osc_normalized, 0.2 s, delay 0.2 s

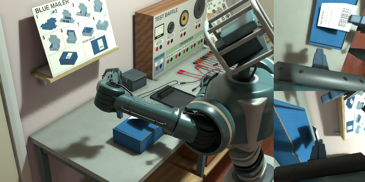R 432 -32 929, 99 2 -10, 10 1 99, 0. L 512 86 966, 0 -16 -99, -100 -1 0, 0. Base. Camera -376 1104 1858, 53 -68 -50, -79 -61 -1

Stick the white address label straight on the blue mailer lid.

[0.000, 0.000, 0.000, 0.000, 0.000, 0.000, 0.99, 0.000, 0.000, 0.000, 0.000, 0.000, 0.000, 1.00, 0.000, 0.000, 0.000]
